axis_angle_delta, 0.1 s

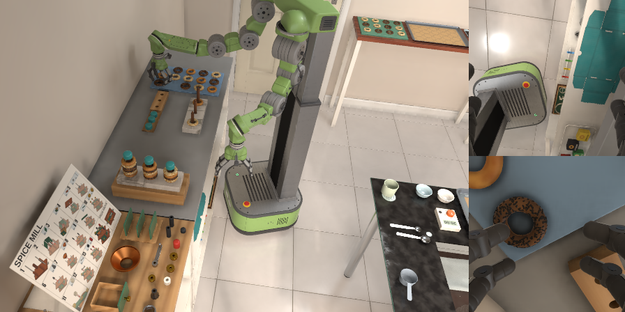R 591 -302 48, -1 1 -100, -66 75 1, 63, tips 19 -39 140, 18 39 140, -18 39 140, -18 -39 140. L 350 457 70, 0 0 -100, 97 -23 0, 126, tips 18 74 147, 18 -74 147, -18 -74 147, -18 74 147. Base. Camera 702 1594 1311, -21 -69 -70, -97 23 7

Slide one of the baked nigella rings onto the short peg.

right position: 0.9 -2.6 -0.9; rotation: -0.68 -0.74 -0.02 0.6; gripper: 6.2; thumb: 0.0 0.0 0.0; index: 0.0 0.0 0.0; middle: 0.0 0.0 0.0; ring: 0.0 0.0 0.0
left position: 0.0 0.0 0.0; rotation: 0.92 0.40 -0.01 0.1
base: 0.0 0.0 0.0
